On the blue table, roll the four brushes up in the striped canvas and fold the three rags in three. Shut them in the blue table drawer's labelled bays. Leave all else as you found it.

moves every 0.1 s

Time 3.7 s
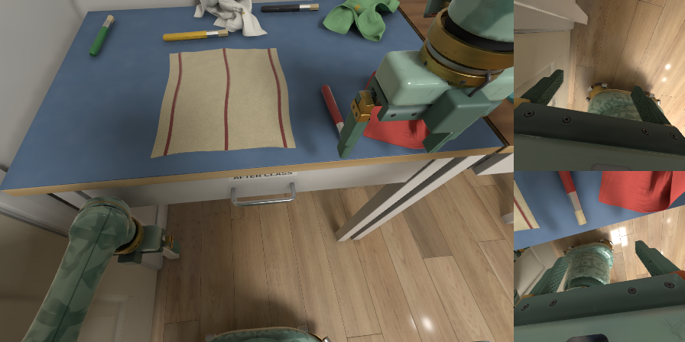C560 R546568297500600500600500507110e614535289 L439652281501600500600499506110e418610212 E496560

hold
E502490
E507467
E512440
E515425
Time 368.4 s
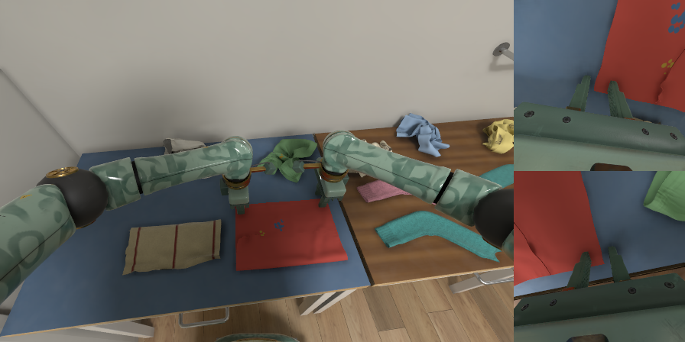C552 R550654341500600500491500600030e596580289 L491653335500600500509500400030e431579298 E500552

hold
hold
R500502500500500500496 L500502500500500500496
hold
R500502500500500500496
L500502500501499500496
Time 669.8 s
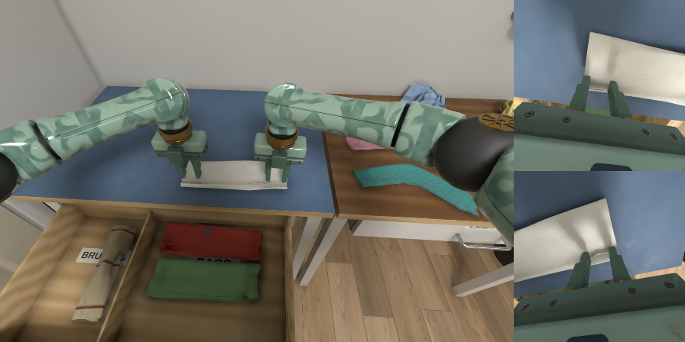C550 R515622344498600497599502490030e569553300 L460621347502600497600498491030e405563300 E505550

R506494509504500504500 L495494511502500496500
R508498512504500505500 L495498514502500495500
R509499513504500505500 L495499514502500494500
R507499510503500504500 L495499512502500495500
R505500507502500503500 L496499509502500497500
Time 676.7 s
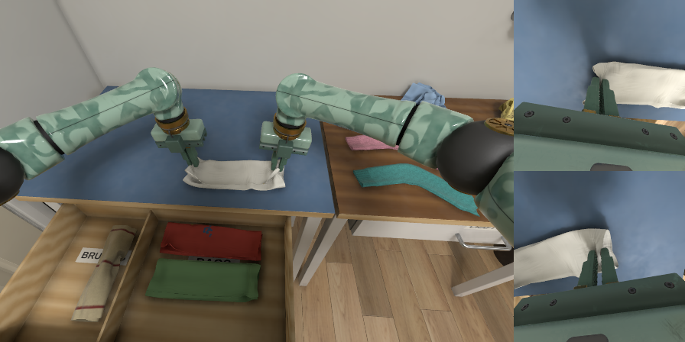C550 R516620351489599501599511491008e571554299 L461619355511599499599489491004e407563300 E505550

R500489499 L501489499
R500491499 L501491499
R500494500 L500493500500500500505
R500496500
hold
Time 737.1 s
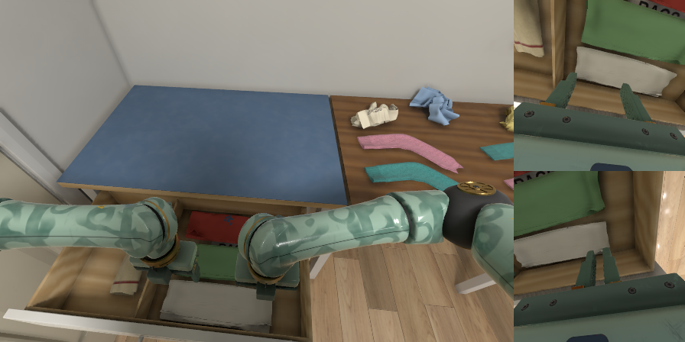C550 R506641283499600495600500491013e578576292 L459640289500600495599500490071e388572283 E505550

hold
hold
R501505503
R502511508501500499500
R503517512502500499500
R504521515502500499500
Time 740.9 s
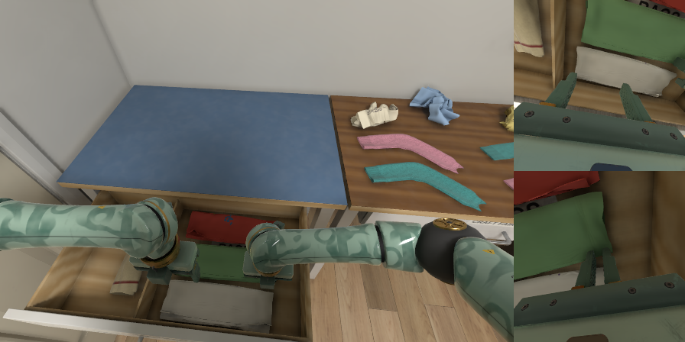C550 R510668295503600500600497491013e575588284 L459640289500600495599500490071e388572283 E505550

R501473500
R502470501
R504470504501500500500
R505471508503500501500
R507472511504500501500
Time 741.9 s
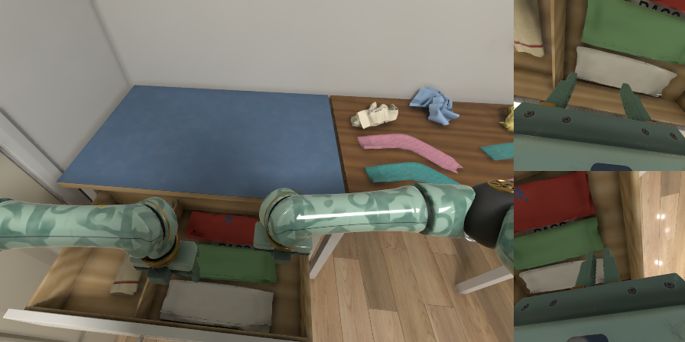C550 R515641303501599510600500491013e585573291 L459640289500600495599500490071e388572283 E505550

R501497501
hold
hold
R500499500 L500499499
R500494500e499491500 L500494499e501495500
R500486500e499480499 L500486500e501486498
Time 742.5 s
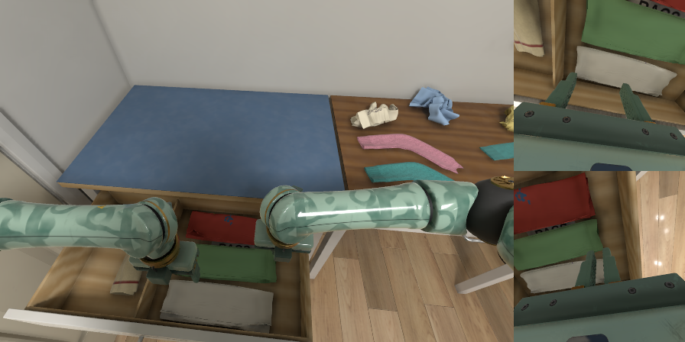C550 R516640304501599510600500491013e585572291 L459640289500600495599500490071e388571283 E505550

R500477499e498472498 L500478500501500500500e501478497
R500473499e499469498 L500474499e501475497
R500476500e498471497 L500476499e501477497
R500479500e498474496 L500479500e501478497
R500481499e498476496 L500481500e502479497
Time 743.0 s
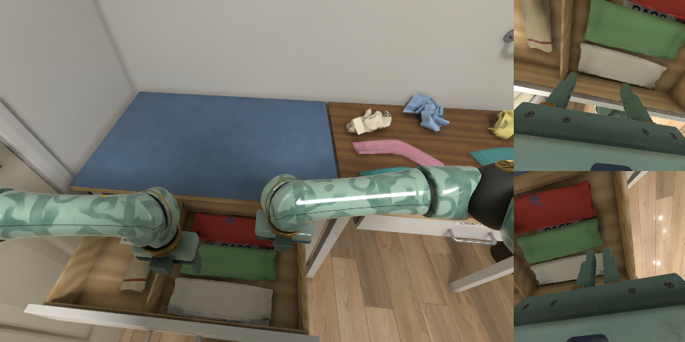C550 R516638308501599511600500491013e585567295 L460639294500600496600500490071e389570286 E505550

R500484499e498478495 L500483499499500500500e502480496
R500491500e498484495 L500490499e502486496
Re499493498
hold
R500500500 L500500500
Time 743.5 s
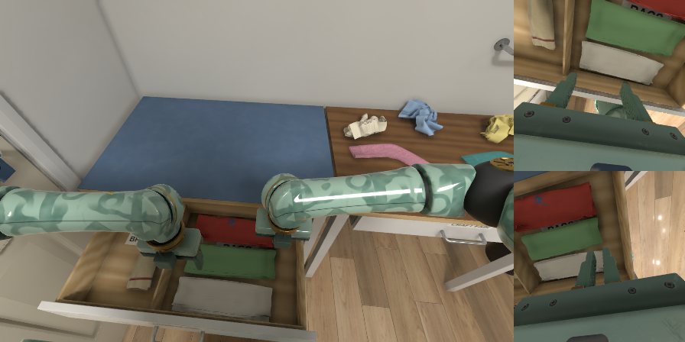C550 R516641310501599510600500491013e584567295 L460641296499600494599500490071e390571287 E505550

hold
R500499499500500500540 L500499499500500500490
R501498500500500500540 L500499500502500500500
R503498501500500500540 L500500500506500500500
R506497502501500500529 L499500499510500499500
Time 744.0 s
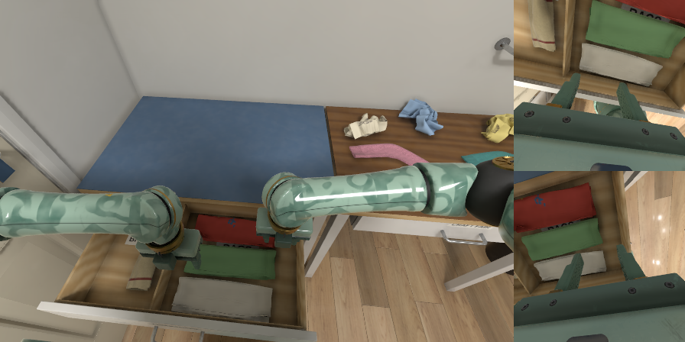C550 R516640310501599510600500491055e585567295 L460641296500600497600500490061e390571286 E505550

R508496502 L498499498514500499500
R508495502 L497499498516500499500
R509496502501501500500 L498499498517500499500
R510496503 L498498498517500499500
R511495503501500500500 L497498497517500498500
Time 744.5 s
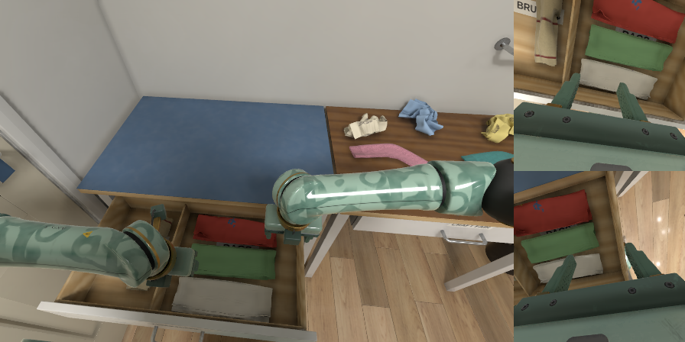C550 R521639312501599512599500490080e589565294 L459640295502597523600501490061e386574280 E505550

R511494503 L497499495517500498500
R510495503501500500500 L497499494517500499500
R510496504 L497499493517500499500
R509496504501500500500 L498500492517500499500
R508495503 L498500490517500499500e500512484
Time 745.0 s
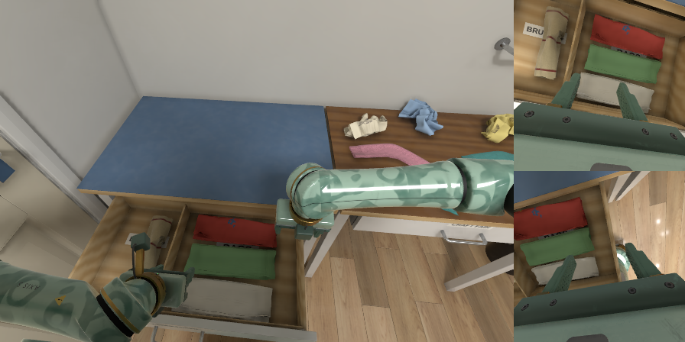C550 R526636314501599513600501490080e595563293 L457640292505585552600500491061e384580271 E505550

R507496502501500499500 L497501489518500499500e501512485
R508497503 L497502485518500498500
R509497503501500500500 L497503481517500498500
R510495504 L496504478517500499500
R510495504502500500500 L496504476517500499500
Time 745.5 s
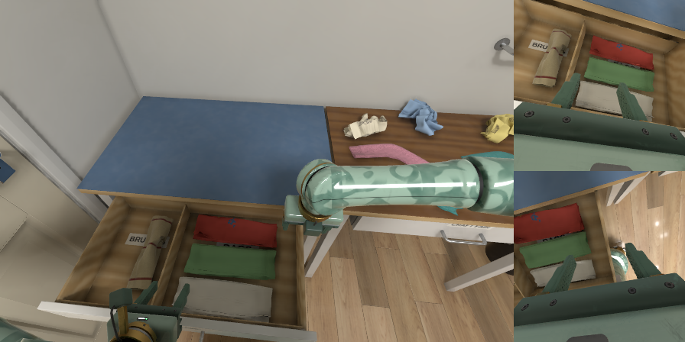C550 R531634316501599515600500490080e598561291 L456641284507565576600500491061e385588261 E505550

R510495504 L496505475517501499500
R511495504 L496507475517501499500
R512496505501500500500 L496511475514500499500
R512496505 L497516475508500499500e506513475
R512496505501500500500 L497522477504500500500e505510474
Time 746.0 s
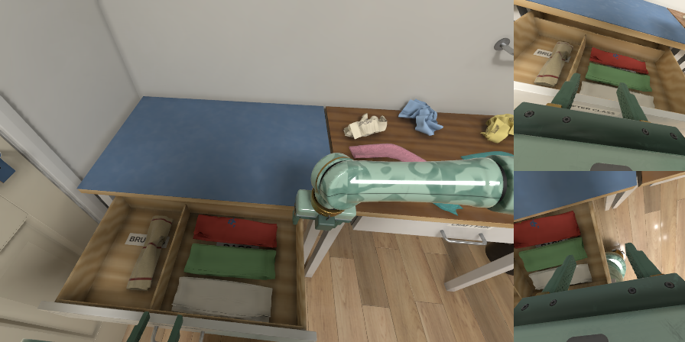C550 R537632318501598518600501490080e603560289 L454646271508541591600500491061e388596248 E505550

R512495506501500500500 L497528480502500500500
R513496506502500499500 L497532487500500500500
R512497505 L499534495498500500500e509509490
R510497503501500500500 L500531501497500500500
R508497502501500500500 L500524503497500500500
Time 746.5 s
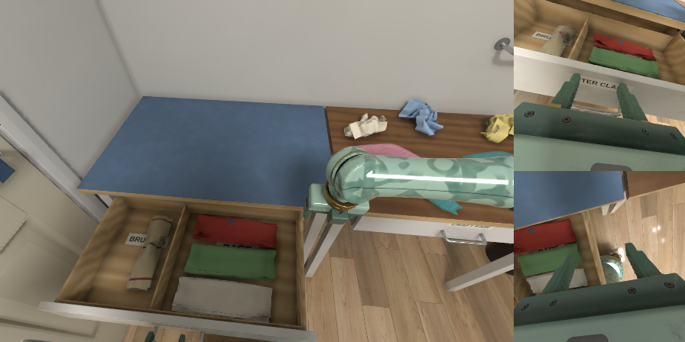C550 R543630321502598520600500490080e608558286 L453662264509540591600500491061e393601240 E505550

R505498501 L500515503
R502499501
hold
hold
hold
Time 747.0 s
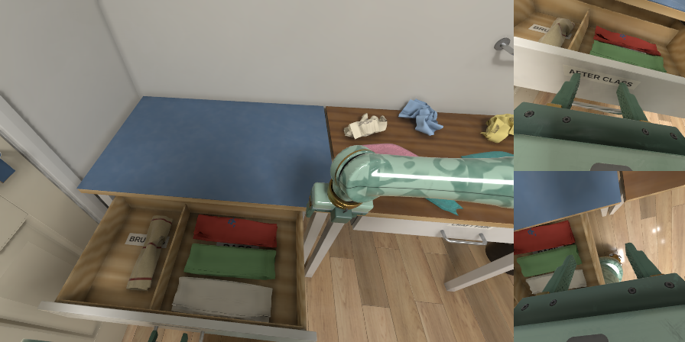C550 R545629322502598521600500490080e609558285 L453667265509542590600500491061e394602240 E505550

L500500502
L500500504
L501499505
L501499505
L500500505
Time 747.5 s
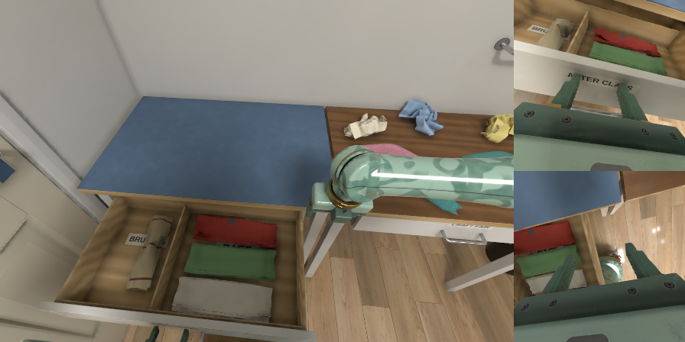C550 R545629322502598521600500490080e609558285 L453667267509542590600500491061e394602241 E505550

L500500506
L500499506
L501499507
L501499509
L501499511
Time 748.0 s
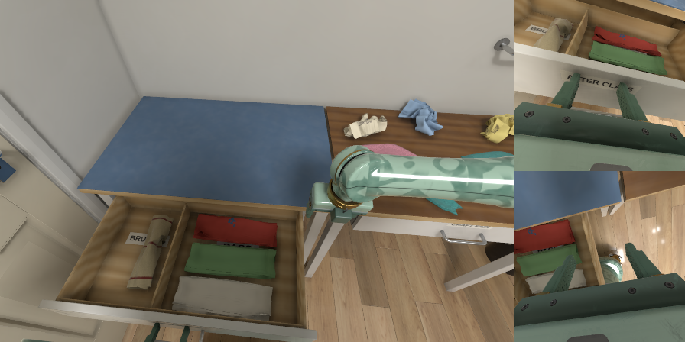C550 R545629322502598521600500490080e609558286 L453667268509543590599500490061e394602243 E505550

L501499513
L501499514
L502499516
L502499517
L502499519e502500511
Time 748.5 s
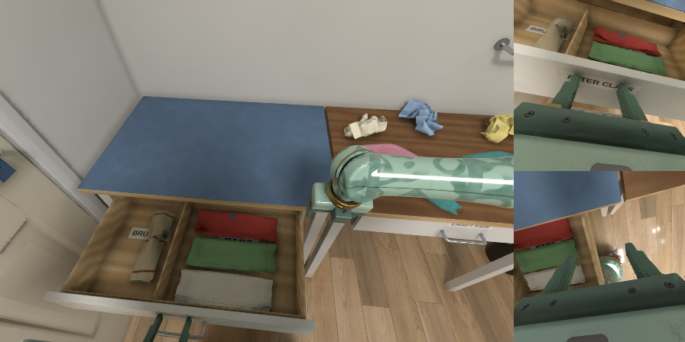C550 R545629322502598521600500490080e609558286 L454667274510543590599500489061e393601245 E505550

L502499520e503500512
L502499522
L502499522
L502499522
L502499522
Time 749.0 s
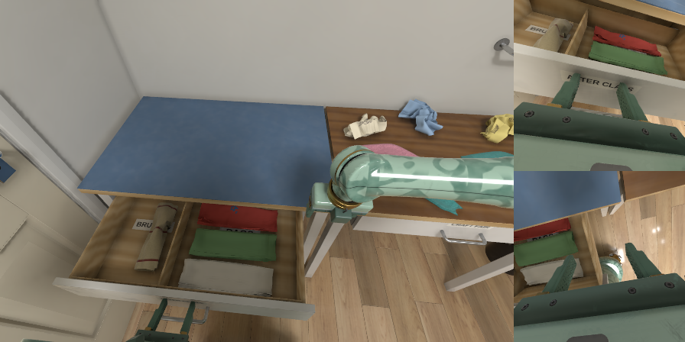C550 R545629322502598521600500490080e609558286 L455667282510543590599500489061e394601250 E505550

L502499523
L502499522
L502499522
L502499522e503499513
L502499523
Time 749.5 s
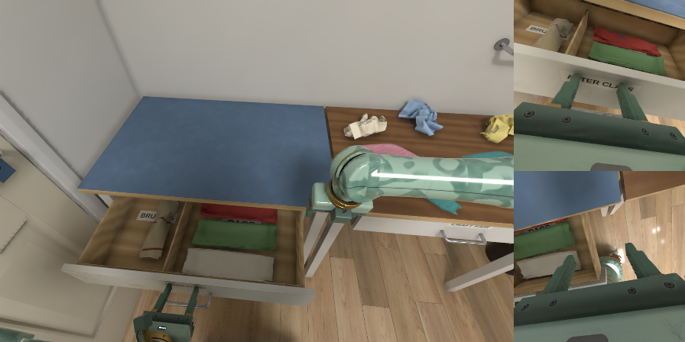C550 R545629322502598521600500490080e609558286 L456667291510543590599500489061e394600255 E505550

L502499522
L502499521
L501499520
L501499518
L501499516
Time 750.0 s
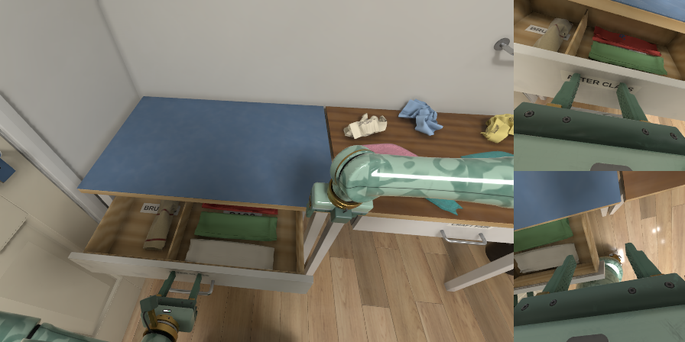C550 R545629322502598521600500490080e609558286 L456667298510543590599500489061e395599259 E505550

L501499513
L501499511
L500499509
L500499507
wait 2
L500499507
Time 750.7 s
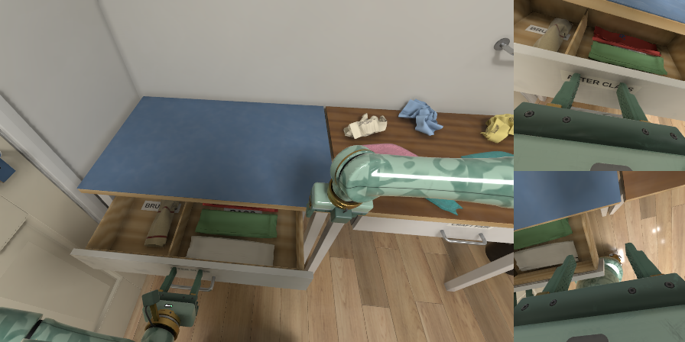C550 R545629322502598521600500490080e609558286 L457667300510543590599500489061e395598260 E505550

L500499510
L500499513
L501499515
L501499517e504499510
L501499519
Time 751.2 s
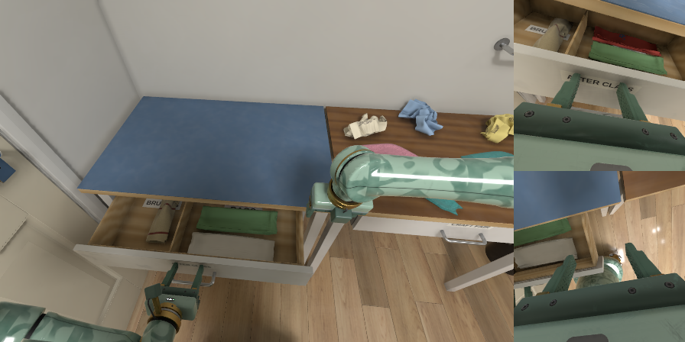C550 R545629322502598521600500490080e609558286 L457667304510543590599500489061e395598262 E505550

L501499521
L501499522
L501499522
L500499523
L500499523
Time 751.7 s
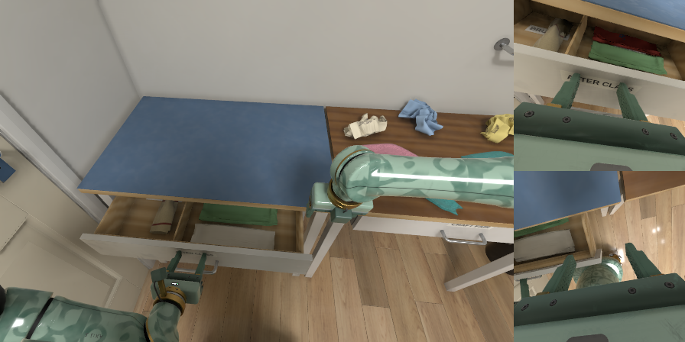C550 R545629322502598521600500490080e609558286 L458667311510542590599500489061e396597266 E505550

L500498522
L500498522e506498511
L500498522e506498512
L500498523
L500498523
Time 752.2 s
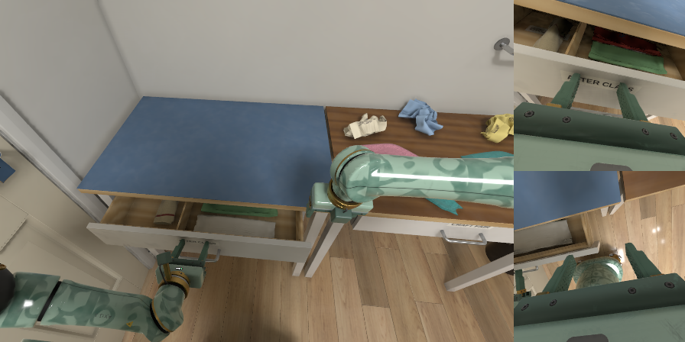C550 R545629322502598521600500490080e609558286 L458667321510543590599501488061e398596271 E505550

L500498523501497499500
L500498522
L499498522
L499498523
L499498523e507497511
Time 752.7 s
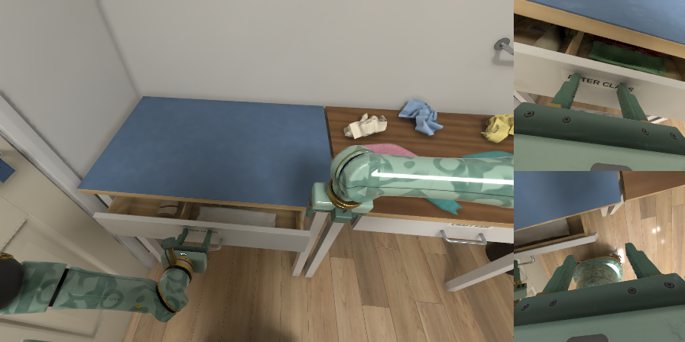C550 R545629322502598521600500490080e609558286 L459667329510543590599500489061e400595274 E505550

L499498523
L499498523
L499498523
R500500500 L499498522
L499498520
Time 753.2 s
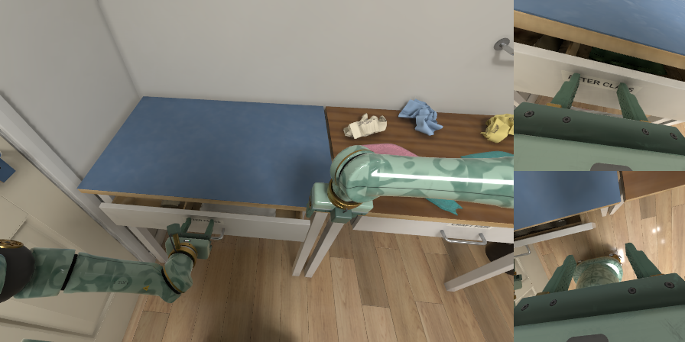C550 R545629322502598521600500490080e609558286 L460668338510543590599500489061e403594279 E505550

L499498519
L499498518
L498498517
L498498515
L498498513
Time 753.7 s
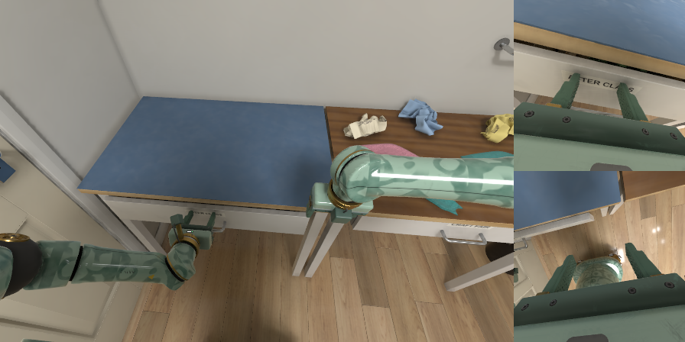C550 R545629322502598521600500490080e609558286 L460668344510543590599500489061e404593281 E505550

L498498512e505498506
hold
hold
L498498506
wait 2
L498498508
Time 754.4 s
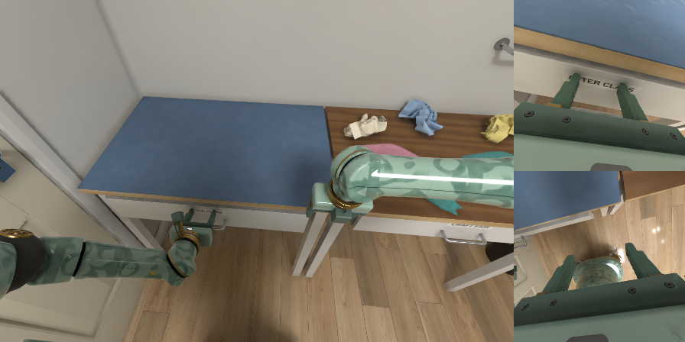C550 R545630322502598521600500490080e609558286 L461668346510543590599500489061e405593282 E505550

L498498509
L498498510
L498498510
L498498509
L498498509
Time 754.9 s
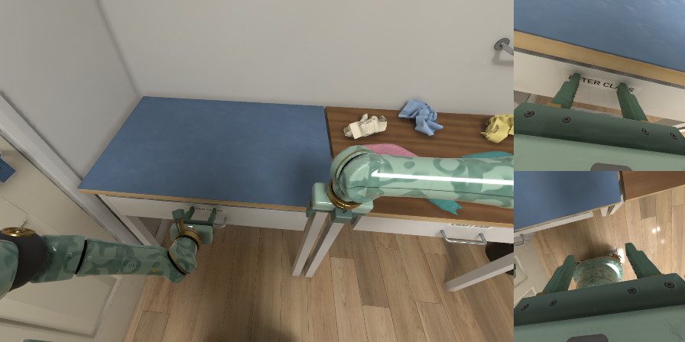C550 R545630322502598521600500490080e609558286 L461668348510543590599500489061e406593283 E505550

L498498510
L498498510
L497498509
L497498509
L497498510
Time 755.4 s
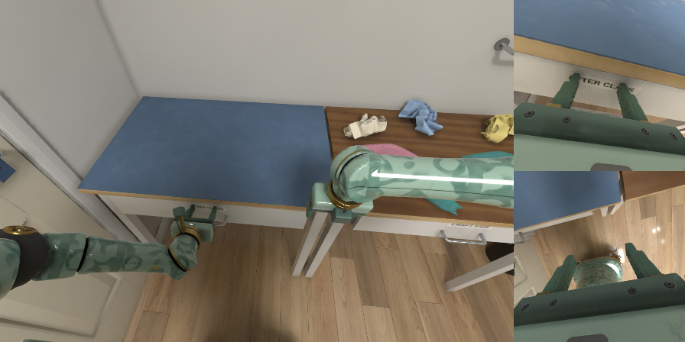C550 R545630322502598521600500490080e609558286 L461667350510543590599500489061e406592283 E505550

L498498510
L498498510
L498498509
L498498509
L498498510
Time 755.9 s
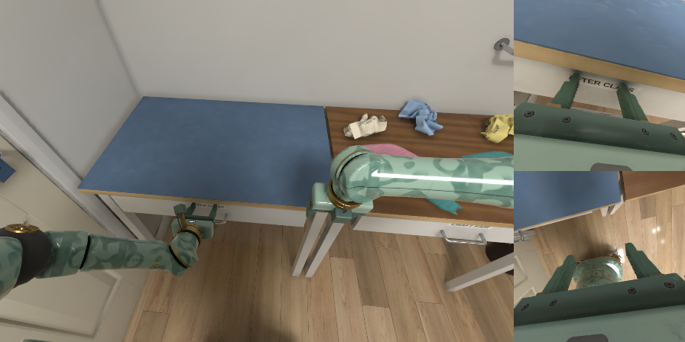C550 R545630322502598521600500490080e609558286 L461667352510543590599500489061e407592284 E505550

hold
L497498509
hold
L498498509
L498498509
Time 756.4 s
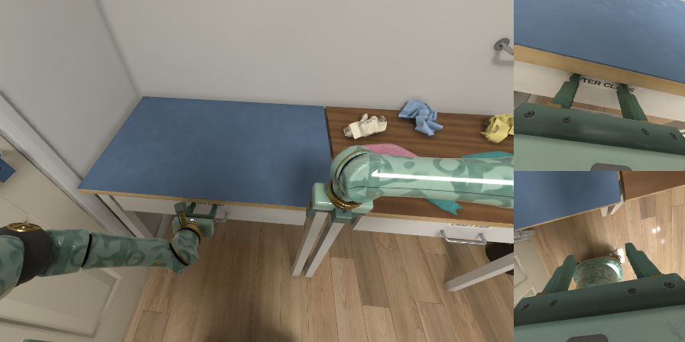C550 R545629322502598521600500490080e609558286 L461667353510543590599500489061e408592285 E505550

L498498509
L498498509
L498498510
L498498511
L498498512
L498498513
L500501501500500500500
hold
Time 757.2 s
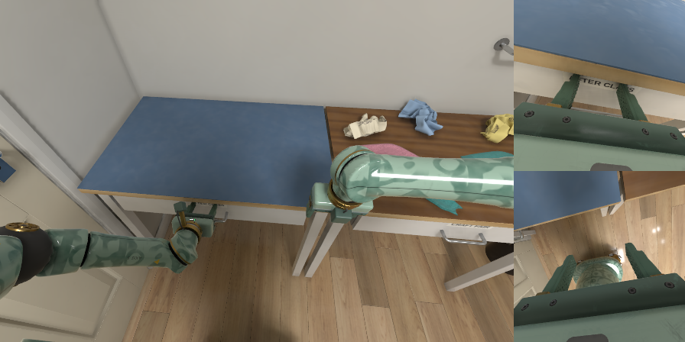C550 R545630321502598521600500490080e609558285 L461668353511543590599500487061e407592284 E505550

hold
hold
hold
hold
L500498494500499500525
L499497486
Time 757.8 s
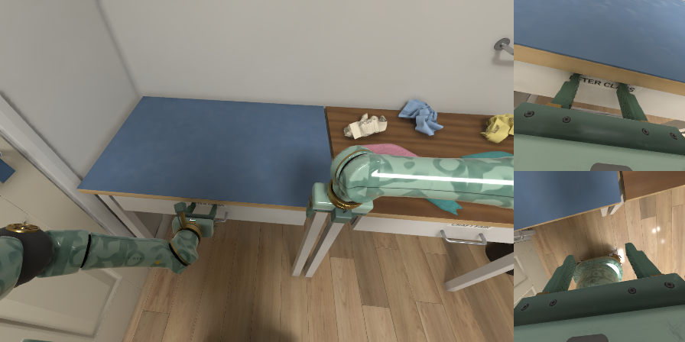C550 R545630321502598521600500490080e609558285 L461667352510543590599500489061e407592284 E505550

L498496477500499500500
L497494471501498500500e489502489
L497492467e487501488
L497491467e486500486
L497490467e486500485
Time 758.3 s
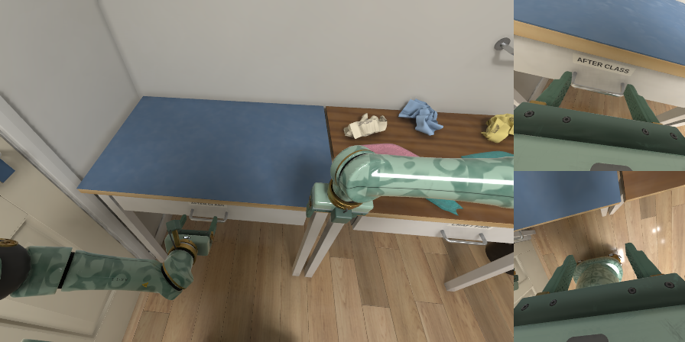C550 R545630321502598520600500490080e609558285 L460664337508543590600500491086e401593277 E505550

L497489467e486500485
L497489467e487500485
L498489469e489500486
L498491475
L498494482
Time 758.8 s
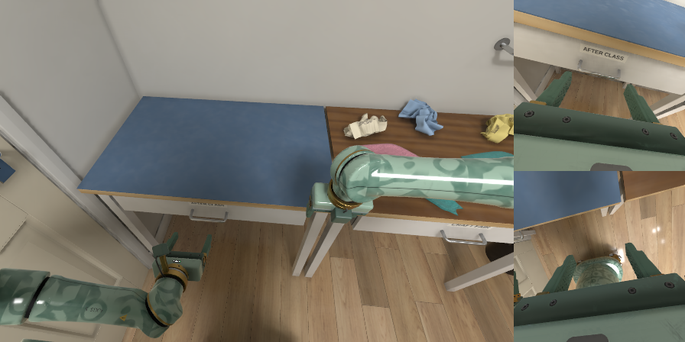C550 R545630322502598521600500490080e609558285 L458659321508543590600500491086e394593270 E505550

L499497490
hold
hold
hold
hold
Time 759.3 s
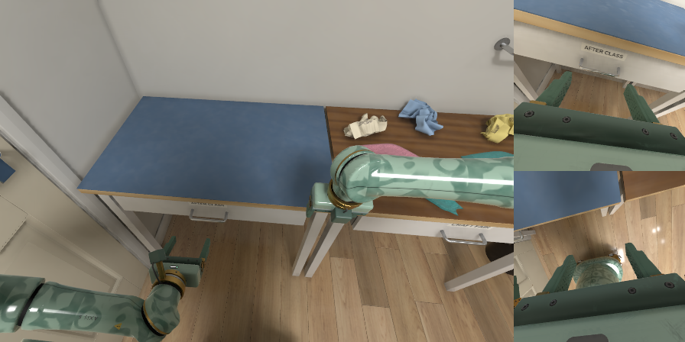C550 R545630321502598521600500490080e609558285 L458658318508542590600500491086e393593268 E505550

hold
hold
hold
hold
hold
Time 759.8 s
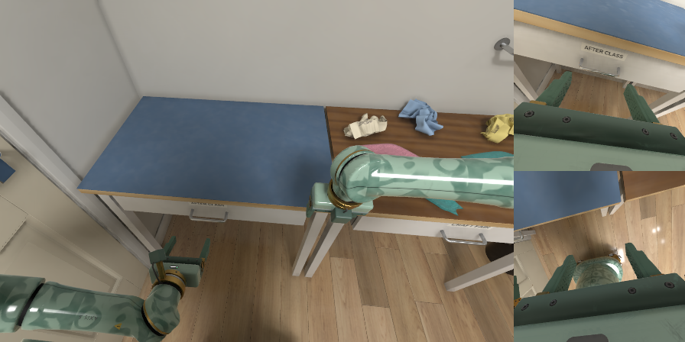C550 R545630321502598521600500490080e609558285 L458658318508542590600500491086e393593268 E505550

done
